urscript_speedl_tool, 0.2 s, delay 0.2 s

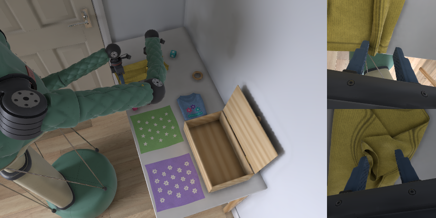R -73 1332 1128, 2 99 -14, 84 -9 -54, 45. L -270 1336 1000, 12 95 -28, 39 -31 -87, 42. Base. Camera 2155, -1 86 51, 100 1 0

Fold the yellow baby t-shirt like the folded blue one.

speedl(in_tool([0.001, 0.004, 0.007, 0.33, 0.14, 0.00]), a=5) # right
rq_move(150) # right
speedl(in_tool([0.000, 0.007, 0.007, 0.61, 0.01, 0.00]), a=5) # left
rq_move(157) # left
set_base([0.000, 0.000, 0.00])
